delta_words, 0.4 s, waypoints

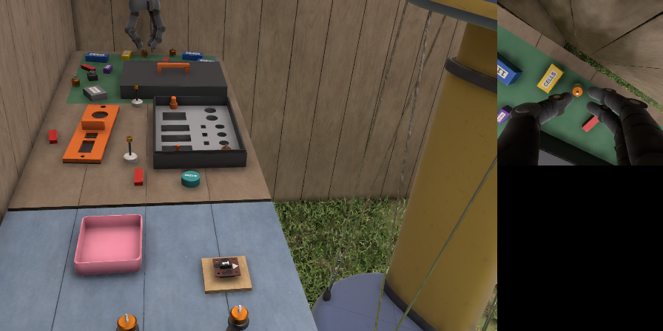R -327 555 1713, 1 100 0, 79 -1 62, 24, tips 0 -24 177, 15 23 178, -15 22 178. Base. Camera 1412, 4 52 85, 100 -7 0

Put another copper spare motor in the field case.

R left 9 down 22 near 3 tipaway 0 open 5t500498500i500502500m500503500 B500500500
